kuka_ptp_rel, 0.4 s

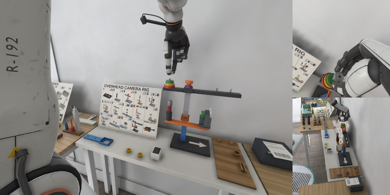R joints -8 4 89 -8 59 -30, 651 126 408, 0 -1 -100, 95 32 0, 22, tips 21 43 176, 34 86 178, 9 87 178, -15 61 80, -31 59 72. Torso joints 472. Camera 74 -211 481, 72 62 -31, 65 -76 1

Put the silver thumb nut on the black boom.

PTP_REL {A1 -0.15, A2 0.36, A3 0.49, A4 0.31, A5 -1.04, A6 0.33}
GRIP(7.6)
